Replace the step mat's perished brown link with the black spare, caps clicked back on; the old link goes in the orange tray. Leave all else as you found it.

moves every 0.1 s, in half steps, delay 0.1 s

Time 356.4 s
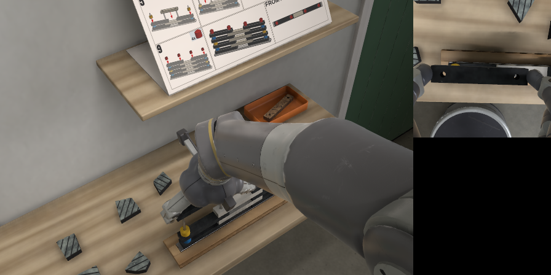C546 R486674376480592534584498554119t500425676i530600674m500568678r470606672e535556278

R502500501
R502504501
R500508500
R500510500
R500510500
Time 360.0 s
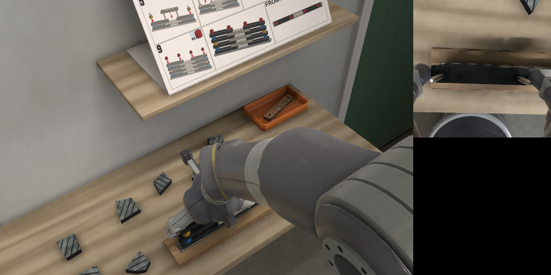C546 R486689376480592534584498554125t500423676i530600674m500571678r470606672e529559285

R500486500i500506497m500506500r500504498
R500474500t500499500i500514491m500506500r500511492
R500460500i500518488m500505500r500509494
R500446500i500515489r500513489
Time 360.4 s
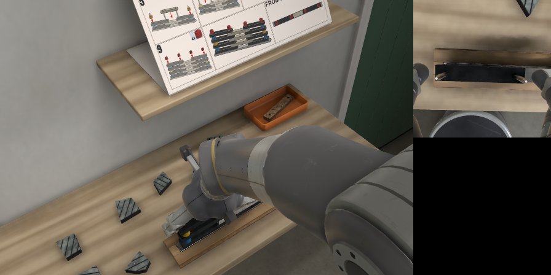C546 R486684376480592534584498554134t500420676i530609670m500577679r470610669e530559283

R501444498i500511491
R501452498t500499500i500506495r500508493
R501474503i500505496r500506495
R499492502
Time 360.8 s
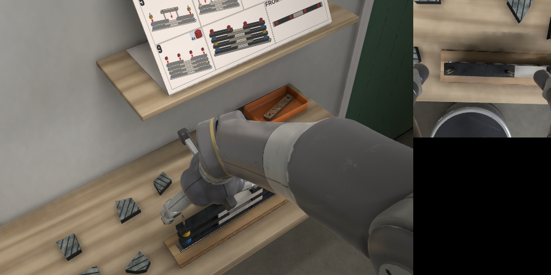C546 R486673376480592534584498554136t500419676i530620661m500578678r470622659e535556278

Ri500503497
Ri500503497
R502498501t500504500m500497500
R508484506501496498500t500512500i500503497m500489500
R517472511499488497500
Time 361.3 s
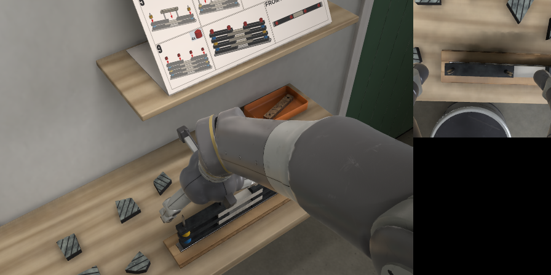C546 R486673376480592534584498554135t500419676i530622660m500578679r470624657e536556278

R530476523499478494500t500509499m500489499
R541488532500470493500t500505500m500489500
R546496536500466493500t500504500m500489500
R546496536500466493500t500505500m500488500
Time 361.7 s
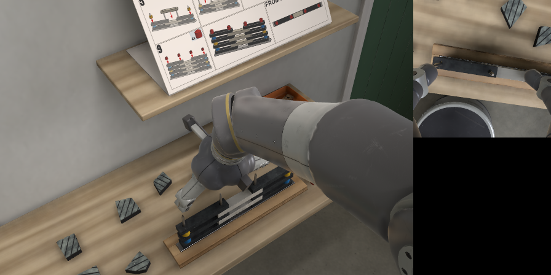C546 R493668381479593531574495567110t500431676i530621660m500564678r470624657e539555280

R547496534500466493500t500508500m500488500
R546498536500466493500t500509500m500488500
R549498535501466491500t500509500m500488500
R547500534501466491500t500509500m500488500
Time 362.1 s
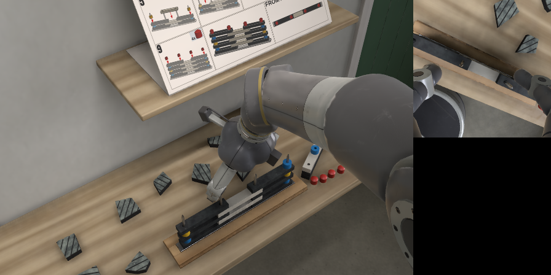C546 R503668389477594525553491584089t500437676i530621660m500550678r470624657e540557286

R546500536500466493500t500509500m500488500
R546500536500466493500t500509500m500488500
R548500537501466491500t500510500m500488500
R546498536501466491500t500511500m500495500
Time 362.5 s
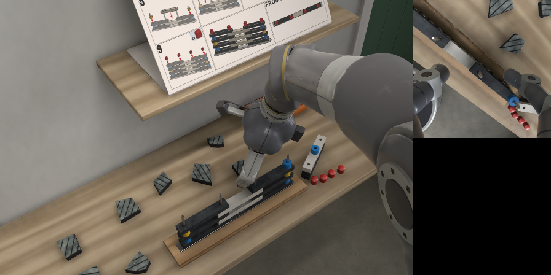C546 R513668396477595519528488595066t500447676i530621660m500536678r470624657e541559295

R546498536500468493500t500512500m500495500
R546500536500466493500t500512500m500497500
R546502536501466491500t500513500
R546502536501466491500t500502499
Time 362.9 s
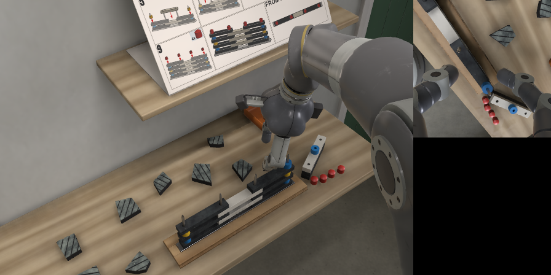C546 R524667404479597513501487599046t500459676i530621660m500528678r470624657e543563304

R547502534500466493500t500504498i500502498m500493498r500498502
R547504534500468493500t500505500i500504496m500499500r500501500
R544506534501468491500t500504499i500504497m500497499
R544508534501466491500t500506499i500502498m500494498r500497503
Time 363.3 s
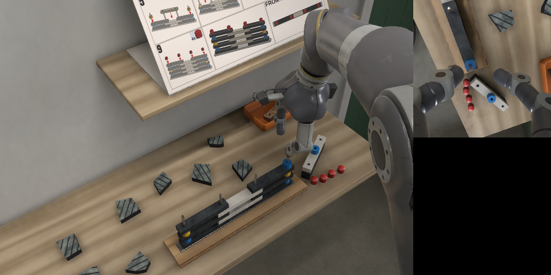C546 R534668412482598508474487596035t500466675i530620661m500524677r470624658e546568313

R544512534501466491500t500502500i500504496m500503500r500500499
R544516534501466491500t500502500i500502498m500499500r500501499
R541520532501466491500t500501501m500506502r500504497e508532539
R539524531500468493500i500501499m500503501r500503497e506532538
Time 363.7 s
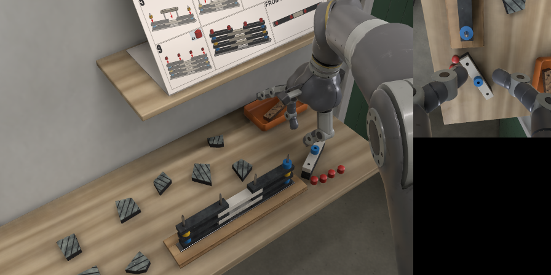C546 R544671420487599504449489585031t500470675i530624658m500524677r470621660e549574322

R539532528501468491500
R535538526501466491500r500501499
R527542521501466491500
R522546517501468491500
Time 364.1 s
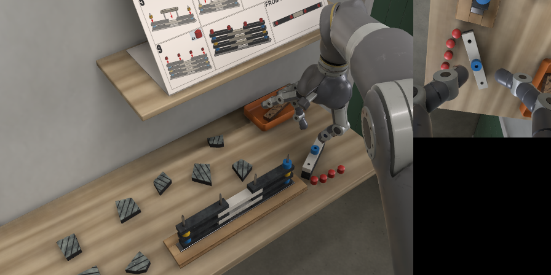C546 R553678426492600502427493568033t500471676i530624657m500526678r470624657e551582330

R514544512500470493500
R507540507502476494500
R503532502502486497500
R500522500501492498500
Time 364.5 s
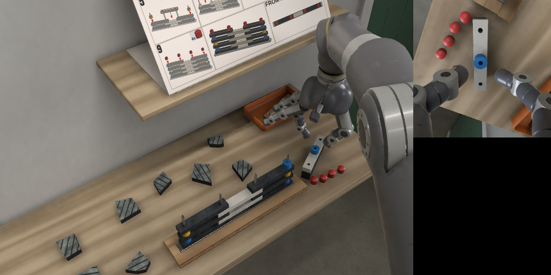C546 R557687429498600501414498550033t500471676i530624657m500527678r470625657e552587335

R500510500
hold
hold
hold
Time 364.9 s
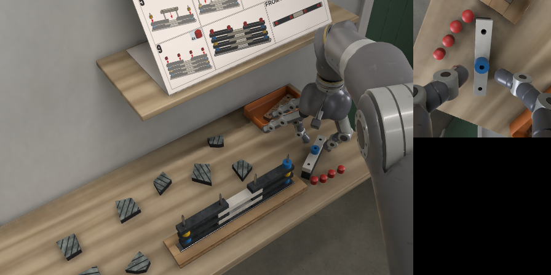C546 R557690429498600501412498547033t500471676i530624657m500527678r470625657e552588335

R500516500t500504500m500496500
R498532499t500505500
R499530497t500505500m500495500
R501518498t500505500m500495500
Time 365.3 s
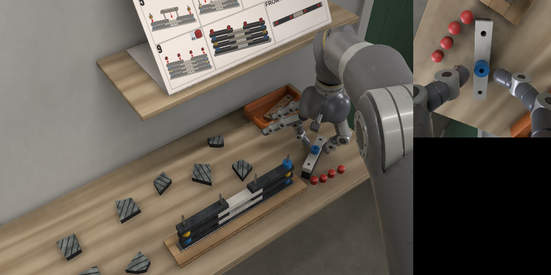C546 R556694429498600501412498547028t500473676i530624657m500524678r470625657e552589336

R501508498t500505500m500495500
Rt500504499i500499501m500495498r500499501
Rt500512496i500495505m500482493r500494505
Rt500519492i500493506m500472487r500493506
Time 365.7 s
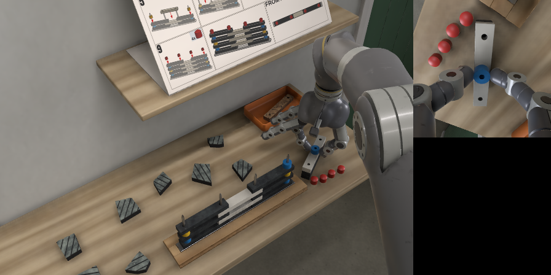C546 R557696428498600501412498547019t500478676i530624657m500520678r470624657e552590337

Rt500519492i500493506m500472487r500492506
R500498500i500492506m500474488r500492506
R500482500t500517493i500492506m500475489r500492506
R498460499t500511496i500492506m500483493r500492505
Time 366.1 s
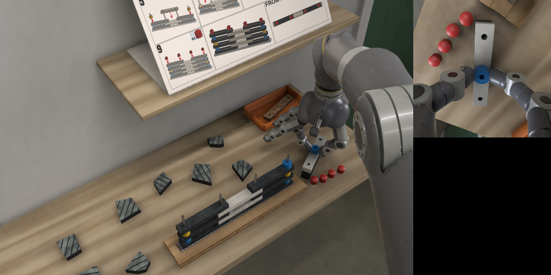C546 R556696428498600501412498547015t500480675i530617664m500517677r470616664e552590337

R493436496500504500500t500506498i500492505m500490497r500492505
R485420490500510500500i500492505r500492505
R466418475500512500500t500507498i500493504m500489496r500492505
R449424461498512499500t500509497i500493504m500486495r500492505
